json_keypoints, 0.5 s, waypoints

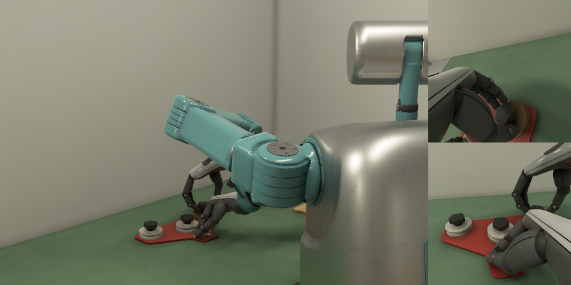R 458 313 18, -7 66 -74, 99 10 0, 0, tips 18 42 124, 17 50 125, 6 45 63. L 594 275 41, 0 1 -100, -4 -100 -1, 36, tips 14 -20 124, 24 -72 125, 6 -71 124. Base. Camera -842 562 550, 95 -21 -23, -22 -98 -1
{"right": {"points": [466.2, 233.3, 107.2, 448.3, 312.0, 17.8, 468.2, 314.0, 17.9], "thumb": [17.9, 42.1, 123.8], "index": [17.2, 49.9, 125.2], "middle": [6.3, 45.0, 62.8]}, "left": {"points": [594.3, 274.1, 161.2, 593.1, 246.8, 41.1, 595.3, 302.8, 41.4], "thumb": [13.9, -20.4, 124.1], "index": [24.1, -71.7, 125.3], "middle": [6.3, -71.2, 124.4]}, "base": [0.0, 0.0, 0.000]}

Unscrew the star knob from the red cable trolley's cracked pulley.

{"right": {"points": [466.9, 233.6, 101.1, 448.8, 311.4, 10.9, 468.7, 313.4, 10.9], "thumb": [20.2, 74.9, 106.2], "index": [24.6, 15.9, 104.7], "middle": [6.3, 45.1, 62.7]}, "left": {"points": [594.7, 275.1, 160.8, 566.1, 259.4, 40.8, 622.8, 291.2, 40.8], "thumb": [14.4, -16.3, 124.1], "index": [24.1, -75.8, 125.3], "middle": [6.3, -76.4, 125.4]}}
